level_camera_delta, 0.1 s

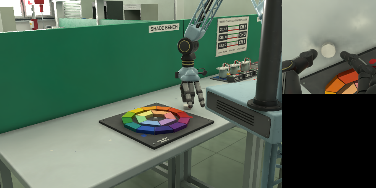R 224 463 1416, 0 100 -3, 19 -3 -98, 57, tips 0 -41 176, 30 125 157, 0 39 178, -30 125 157. Base. Camera 496, -1 29 96, 100 3 0

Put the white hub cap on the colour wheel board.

R500517502500500500499t500500500i500501500m500500500r500501500 B500500500
